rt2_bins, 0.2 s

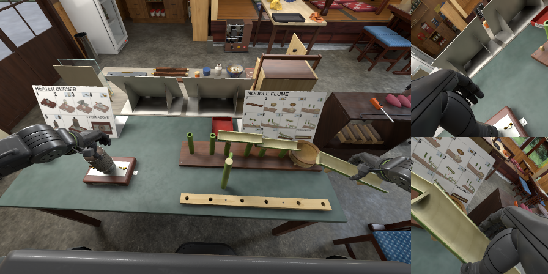R 385 -506 248, 0 1 -100, 92 -40 0, 48, tips 13 11 104, 17 71 106, 3 72 105, -11 73 102, -23 68 92. L 422 361 293, 0 1 -100, -100 1 0, 44, tips 12 -11 104, 18 -68 105, 3 -68 106, -11 -68 103, -23 -70 91. Base. Camera 124 -7 769, 61 2 -79, 3 -100 -1

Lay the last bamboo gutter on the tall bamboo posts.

0 128 129 129 128 128 128 148 128 128 128 128 128 128 128 128 128 128 128 128 128 128 128 128 129 128 128 128 128 116 128 128 128 128 128 128 128 128 128 128 128 128 128 128 128 135 150 135
